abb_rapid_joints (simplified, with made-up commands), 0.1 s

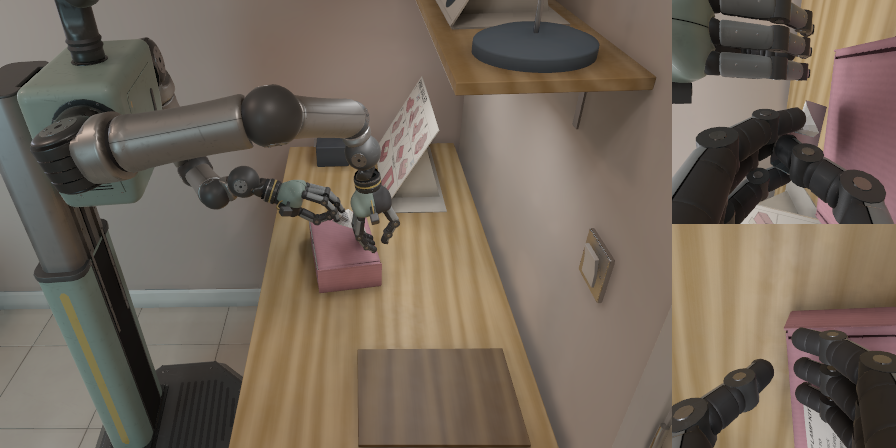R joints 104 11 -121 82 -62 9 -22, 616 -70 138, 14 -1 -99, -99 -6 -14, 14, tips 0 -17 145, 23 15 147, 0 15 146, -23 15 146. L joints 9 17 -65 122 64 -43 -7, 524 7 173, 92 -18 -34, -35 -2 -94, 0, tips 0 2 143, 23 5 144, 0 -9 149, -23 2 144. Torso joints 773. Base. Camera 470 -1100 903, 4 82 -57, 100 -7 -4
T_ROB_R: MoveAbsJ [103.6,11.3,-120.8,81.5,-61.6,9.3,-22.3], v10, fine, tool0;
T_ROB_R: g_MoveTo 13.7;
T_ROB_R: Set_thumb [0.0,-16.7,144.6];
T_ROB_R: Set_index [23.0,14.8,146.8];
T_ROB_R: Set_middle [0.0,14.7,146.3];
T_ROB_R: Set_ring [-23.0,14.7,146.4];
T_ROB_L: MoveAbsJ [9.3,16.8,-65.5,122.3,63.8,-43.2,-6.7], v10, fine, tool0;
T_ROB_L: g_MoveTo 0.0;
T_ROB_L: Set_thumb [0.0,2.3,143.2];
T_ROB_L: Set_index [23.0,5.1,143.6];
T_ROB_L: Set_middle [0.0,-9.4,149.0];
T_ROB_L: Set_ring [-23.0,1.6,143.8];
Set_torso [772.9];
Set_base [0.0,0.0,0.0];

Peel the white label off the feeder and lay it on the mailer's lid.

T_ROB_R: g_MoveTo 14.2;
T_ROB_R: Set_thumb [0.0,-16.8,144.4];
T_ROB_R: Set_index [23.0,14.8,146.7];
T_ROB_R: Set_middle [0.0,15.1,146.5];
T_ROB_R: Set_ring [-23.0,15.0,146.6];
T_ROB_L: MoveAbsJ [9.3,16.6,-65.5,122.1,64.1,-42.9,-7.0], v10, fine, tool0;
T_ROB_L: Set_thumb [0.0,-5.2,139.4];
T_ROB_L: Set_index [23.0,5.3,143.6];
T_ROB_L: Set_middle [0.0,6.0,142.0];
T_ROB_L: Set_ring [-23.0,1.1,143.6];
